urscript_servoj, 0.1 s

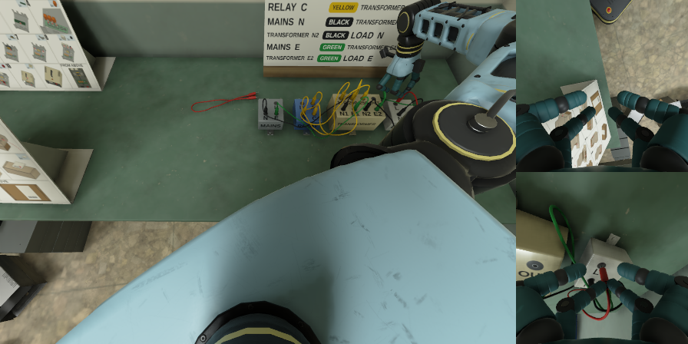R joints 85 91 -109 64 84 -84 72, 246 -704 86, -36 -13 -92, -10 -98 18, 32, tips 19 -24 109, 19 24 109, -19 14 131, -19 -2 125. L joints 96 64 -74 98 96 -112 -12, 459 330 326, 0 0 -100, -67 74 0, 32, tips 19 24 109, 19 -24 109, -19 -17 131, -19 17 131. Torso joints 769. Base. Head -34 68. Camera 100 -32 594, 31 -21 -93, -56 -83 0
servoj([1.4872, 1.5948, -1.9101, 1.1154, 1.4718, -1.4581, 1.2543]) # right
rq_move(181) # right
set_thumb([0.019, -0.024, 0.109]) # right
set_index([0.019, 0.024, 0.109]) # right
set_middle([-0.019, 0.014, 0.131]) # right
set_ring([-0.019, -0.002, 0.125]) # right
servoj([1.6842, 1.1183, -1.2832, 1.7099, 1.6814, -1.9498, -0.2156]) # left
rq_move(182) # left
set_thumb([0.019, 0.024, 0.109]) # left
set_index([0.019, -0.024, 0.109]) # left
set_middle([-0.019, -0.017, 0.131]) # left
set_ring([-0.019, 0.017, 0.131]) # left
set_torso([0.769])
set_base([0.000, 0.000, 0.0000])
set_head([-0.5994, 1.1802])

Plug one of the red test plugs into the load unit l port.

servoj([1.4615, 1.5744, -1.9319, 1.0926, 1.5021, -1.4169, 1.2534]) # right
set_middle([-0.019, -0.001, 0.124]) # right
set_ring([-0.019, 0.012, 0.117]) # right
servoj([1.6851, 1.1150, -1.2832, 1.7086, 1.6812, -1.9510, -0.2136]) # left
set_middle([-0.019, -0.016, 0.131]) # left
set_ring([-0.019, 0.016, 0.131]) # left
set_base([0.000, 0.000, -0.0005])
set_head([-0.5981, 1.1802])
